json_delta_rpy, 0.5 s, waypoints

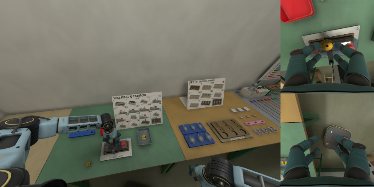R 261 -255 129, -1 0 -100, -95 -32 0, 41, tips 19 -29 131, 19 28 131, -19 28 131, -19 -29 131. L 379 264 95, -5 0 -100, 15 -99 0, 36, tips 18 26 131, 19 -26 131, -19 -25 131, -19 25 131. Base. Camera 135 16 780, 74 15 -66, 20 -98 0

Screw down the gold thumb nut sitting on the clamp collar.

{"right": {"position": {"x": 0.2, "y": -0.6, "z": -0.3}, "rotation": {"roll": 0.3, "pitch": -0.3, "yaw": -0.3}, "index": {"index_x": 0.0, "index_y": 0.3, "index_z": 0.1}, "middle": {"middle_x": 0.0, "middle_y": 0.4, "middle_z": 0.1}, "ring": {"ring_x": 0.0, "ring_y": -0.4, "ring_z": 0.1}}, "left": {"position": {"x": 15.5, "y": -15.0, "z": 0.1}, "rotation": {"roll": -0.2, "pitch": -0.3, "yaw": 72.2}, "thumb": {"thumb_x": 0.0, "thumb_y": -0.2, "thumb_z": 0.0}, "index": {"index_x": 0.0, "index_y": 0.3, "index_z": -0.1}, "middle": {"middle_x": 0.0, "middle_y": -0.1, "middle_z": 0.1}, "ring": {"ring_x": 0.0, "ring_y": -0.4, "ring_z": -0.4}}, "base": {"forward": -0.4, "left": -1.2, "turn_left": 0.0}}
